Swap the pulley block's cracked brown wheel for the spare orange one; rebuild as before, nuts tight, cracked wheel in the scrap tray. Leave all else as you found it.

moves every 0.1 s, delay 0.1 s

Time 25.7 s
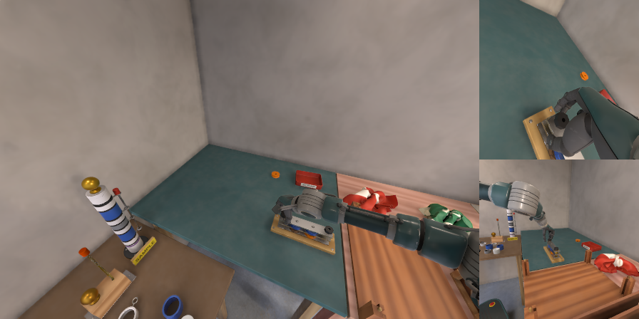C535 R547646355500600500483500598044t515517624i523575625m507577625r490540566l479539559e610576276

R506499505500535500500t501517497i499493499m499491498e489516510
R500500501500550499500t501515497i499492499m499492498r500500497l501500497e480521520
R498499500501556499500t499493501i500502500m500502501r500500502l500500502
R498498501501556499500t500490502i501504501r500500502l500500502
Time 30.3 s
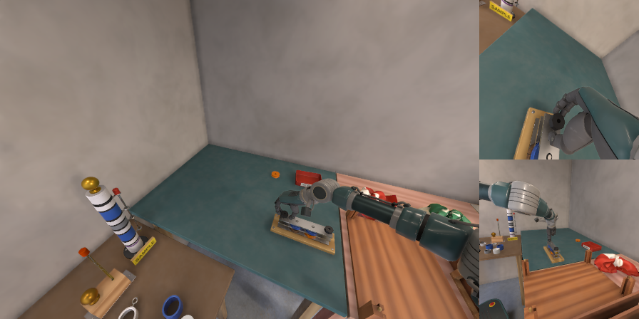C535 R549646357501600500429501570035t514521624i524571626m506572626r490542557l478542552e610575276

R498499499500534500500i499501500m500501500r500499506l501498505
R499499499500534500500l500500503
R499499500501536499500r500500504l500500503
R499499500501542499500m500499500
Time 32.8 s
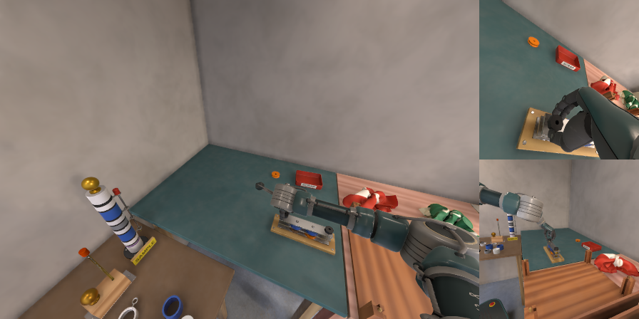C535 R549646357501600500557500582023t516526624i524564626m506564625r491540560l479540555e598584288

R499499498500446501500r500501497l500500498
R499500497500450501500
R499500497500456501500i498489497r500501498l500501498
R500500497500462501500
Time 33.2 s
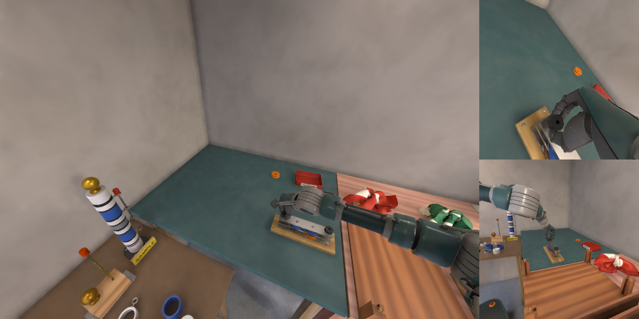C535 R549645357501600500484500599022t515527624i524564626m506565626r491541557l479540553e609578277

R500500498499465501500
R500500498499466501500t501515496m500489496r499502499l500501499
R500500498499467501500
R500500498500468501500
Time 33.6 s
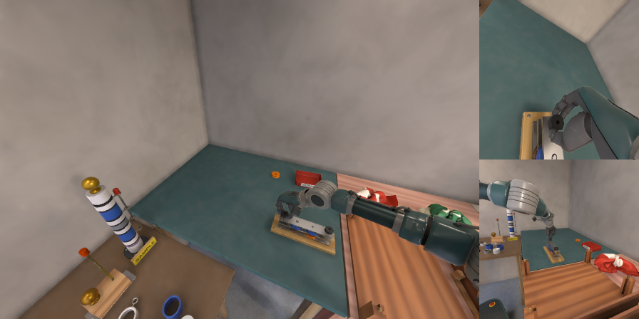C535 R549645357501600500438500579022t514527624i524564626m506566626r490542556l478542551e611574275

R500500498500468501500
R499499498500477501500e493513506
R499498498499489500500
R500498498m500490496
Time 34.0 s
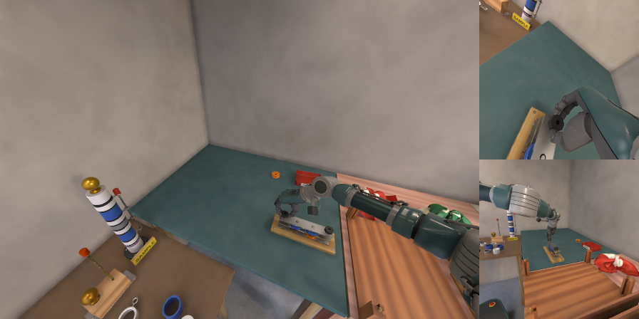C535 R549645357500600501414500550022t514527624i524563626m506565625r490543556l478542551e609578277

Rt502515496
Rt502516496
hold
hold
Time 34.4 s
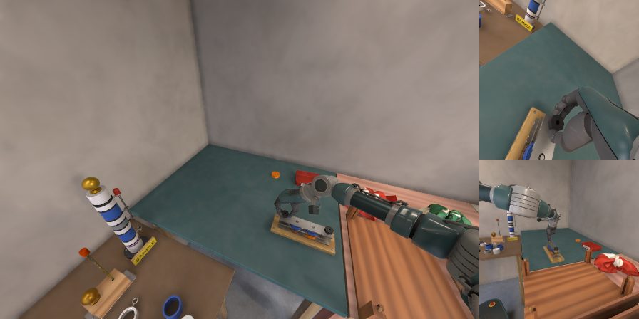C535 R549645357500600500413500549022t514527624i524563626m506565625r490543556l478542551e609578277

R500496498
R500490498
R498486493500506500500t502516496
R495484485500512500500t501512497i498492498m500493498
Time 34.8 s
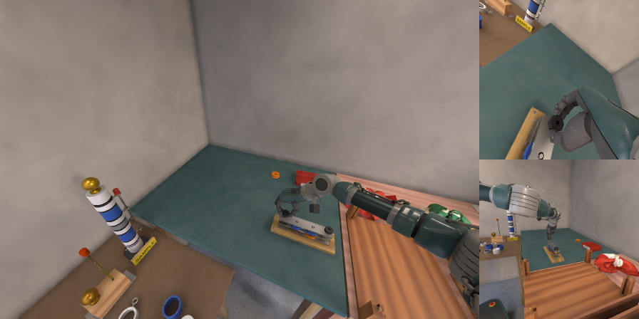C535 R549643357500600500413500550022t515526624i524563626m506564625r490543556l478542551e609578277

R494489478500517500500
R493494473499519500500t501514497
R492499472499519500500t502516496i499491497m500492497
R492499473500519500500t502518495i499490496
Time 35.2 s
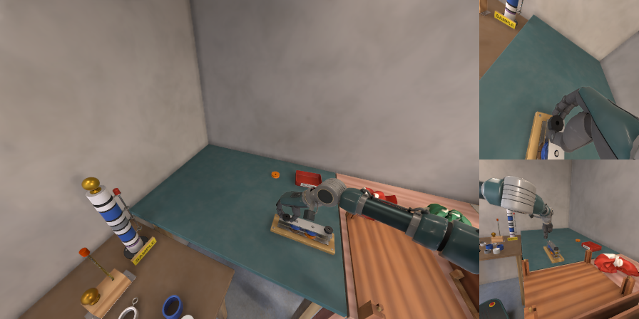C534 R547639348500600500428500569023t515525624i524563626m506564626r490543556l478542551e614574270

R493500474500520499500m500491496
R493500475500520499500i498491497
R494505477500520500500
R494510480500520500500
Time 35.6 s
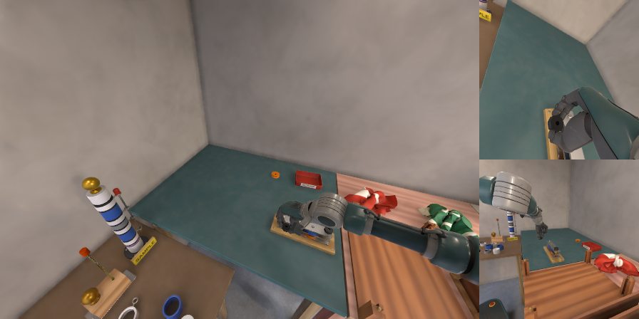C534 R544639337501600500450500587022t515525624i524562625m507564625r490543556l478542551e617573264

R496517486500520500500
R497522494500519500500
R499527498500519500500
R499529499500519500500
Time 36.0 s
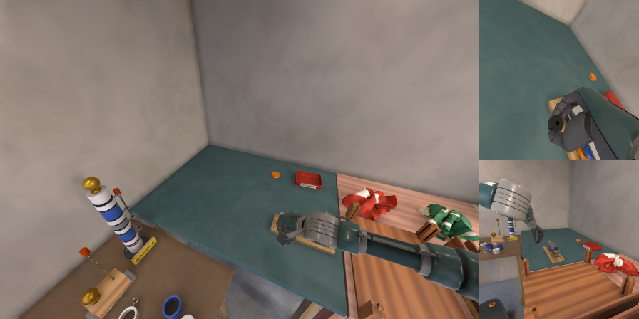C534 R543647333500600500476500597023t515525624i524563625m507564625r490543556l478542551e617578264

R499532499500517500500
R499533499500512500500
R499529499500507499500
R499522499
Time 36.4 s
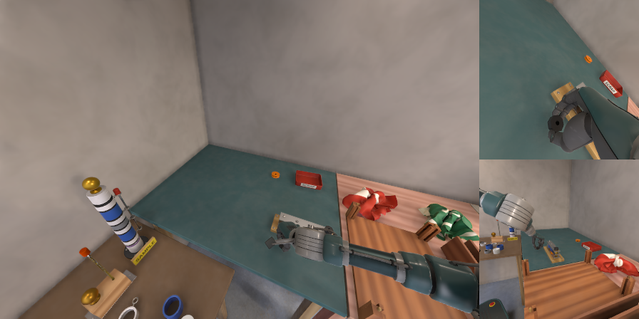C534 R543661332500600499497501600023t515525624i524563625m507564625r490543556l478542551e613587267

R499513499
hold
hold
Rt501516496m499493497
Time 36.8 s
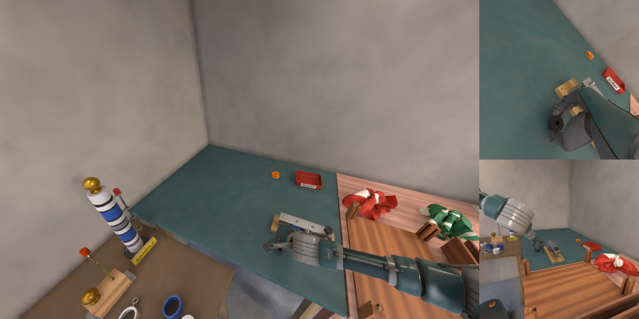C534 R543666333500600500498500600023t515526624i524563625m507564625r490543556l478542551e611590268

R499500499t500507499i499496499m500497499
Rt500499500i500501500m501500500
Rt500499500m500501500
Rt500499500i500502500m500502500
R500498499t500498500i500502500m500502500e503495500
R500491499t500496500i500504500m500504500e503493500
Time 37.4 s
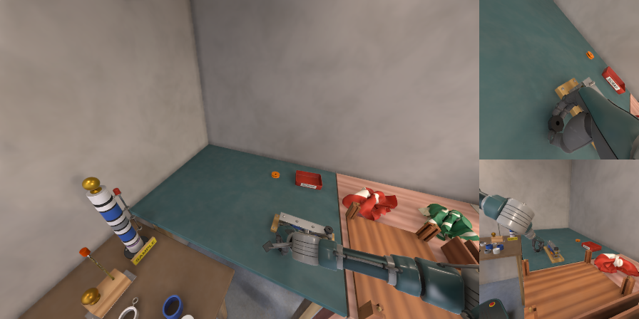C534 R543666333501600500498500600026t515523625i524564626m507565625r490543556l478542551e611590268

R499482499501501500500t500493500i500509500m500508500r500498504l500498504e504491499
R499474499500506500500t500496500r500499504l500499503
R499468499500511500500t500499500r500498507l501498506
R499463499500515500500l501500503
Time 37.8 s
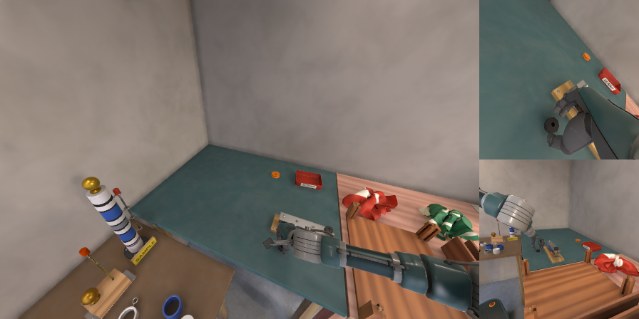C534 R543659333500600500502500600039t515518625i524572626m507573625r490541559l478541553e612587268

R500462499500517500500t501500500i500502500m500502500r500500504l500500503
R503464500500519500500t500499500i500502500m500502500r500500502l500500502
R509470501500519499500r500500502
R518481503500519499500
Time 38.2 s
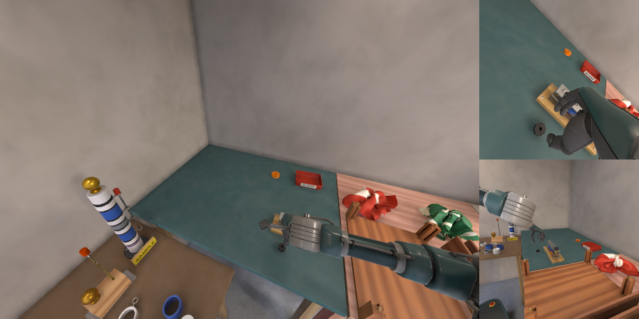C534 R544644333499600500526500597042t515518625i524575626m507575625r490541564l478540557e611585271

R527492504500519499500r500500502l501500501e505492496
R531498504500519500500
R532500504500519500500
R532500504500519500500l500499501
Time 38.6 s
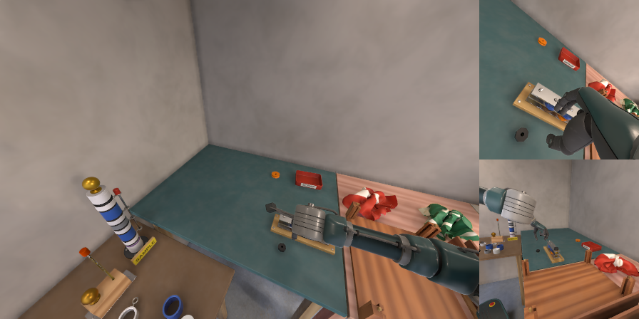C534 R554639334500600500551500586043t515518625i524576626m507576625r490541566l479540559e613582270

R532500504500519499500
R533499504500519499500
R534499505500518499500
R537499505500518500500
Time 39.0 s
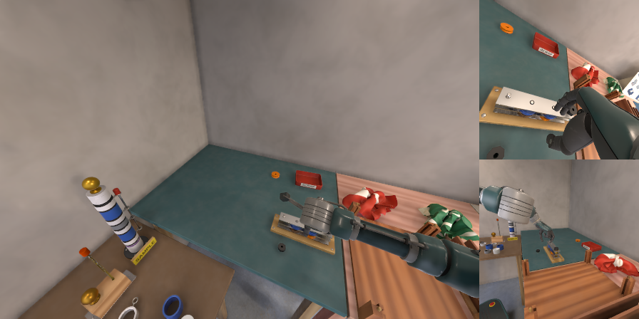C534 R568639336500600500573500568043t515518625i524576626m507576625r490541566l478539560e614581267

R539501506500518500500e505493493
R537507505500513499500
R531514505500507499500
R518519502
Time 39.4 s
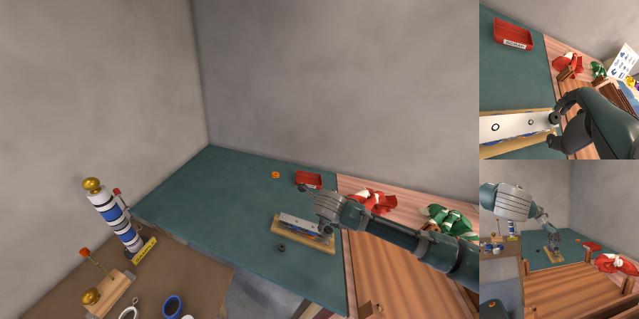C534 R584640339500600500587500549043t515518625i524576626m507576625r490541566l478539560e616579264

R507518500
R500512499
hold
hold
